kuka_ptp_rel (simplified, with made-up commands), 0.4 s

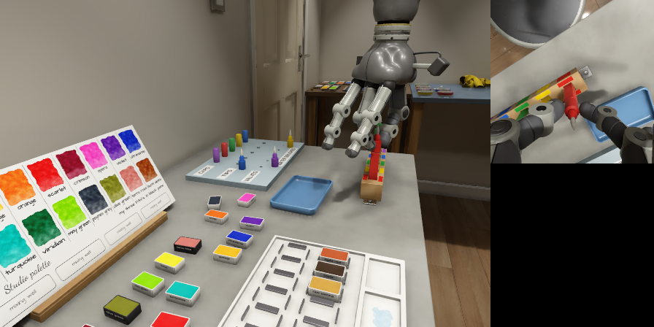R joints -33 21 9 142 -8 17 -55, 304 232 120, 0 5 -100, -10 99 5, 17, tips 0 -21 176, 30 107 171, 0 19 178, -30 102 173. Torso joints 829. Base. Camera -135 738 302, 84 -42 -34, -46 -89 -4

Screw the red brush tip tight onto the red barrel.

PTP_REL {A1 12.10, A2 1.99, A3 12.49, A4 -1.67, A5 -14.99, A6 4.91, A7 -34.12}
GRIP(21.2)
SET_thumb({thumb_x 0.0, thumb_y -1.0, thumb_z 0.1})
SET_index({index_x 0.0, index_y 7.5, index_z -5.9})
SET_middle({middle_x 0.0, middle_y 1.3, middle_z 0.0})
SET_ring({ring_x 0.0, ring_y 10.9, ring_z -5.9})
